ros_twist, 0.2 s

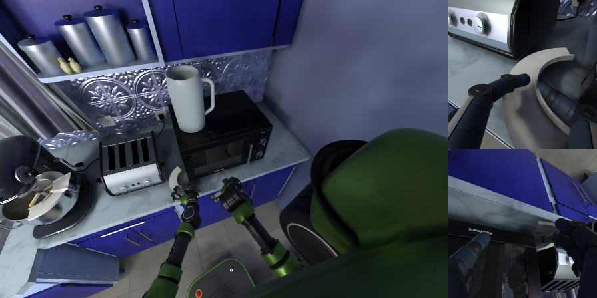R 429 -212 1035, 49 19 -85, -37 93 0, 85, tips 0 -52 145, 12 51 147, -12 51 147. L 588 -25 951, 88 32 -35, 31 -95 -10, 25, tips 0 28 145, 12 1 143, -12 -30 147. Base. Head -30 50. Camera 99 -40 1793, 56 -32 -77, -50 -87 0

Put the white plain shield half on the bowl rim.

right_twist: {linear: {x: 0.000, y: 0.000, z: 0.000}, angular: {x: 0.00, y: 0.00, z: 0.00}}
right_gripper: {position: 0.086}
right_thumb: {thumb_x: 0.000, thumb_y: 0.000, thumb_z: 0.000}
right_index: {index_x: 0.000, index_y: 0.000, index_z: 0.000}
right_middle: {middle_x: 0.000, middle_y: 0.000, middle_z: 0.000}
left_twist: {linear: {x: -0.002, y: 0.001, z: 0.017}, angular: {x: 0.00, y: 0.00, z: 0.00}}
left_gripper: {position: 0.010}
left_thumb: {thumb_x: 0.000, thumb_y: 0.000, thumb_z: 0.000}
left_index: {index_x: 0.000, index_y: 0.000, index_z: 0.000}
left_middle: {middle_x: 0.000, middle_y: 0.000, middle_z: 0.000}
cmd_vel: {linear: {x: 0.000, y: 0.000}, angular: {z: 0.00}}
head: {pan: 0.00, tilt: 0.00}
